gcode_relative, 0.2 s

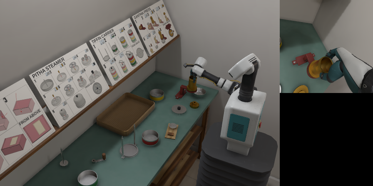R 448 -629 177, 1 0 -100, 48 -88 0, 51, tips 15 14 124, 24 81 125, 6 79 125, -10 42 56, -22 42 51. Base. Camera -123 1372 1457, 38 -73 -57, -89 -46 0

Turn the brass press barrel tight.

G91 G1 X0.0 Y0.0 Z0.0 A0.3 B-0.1 C-22.4 S36.0
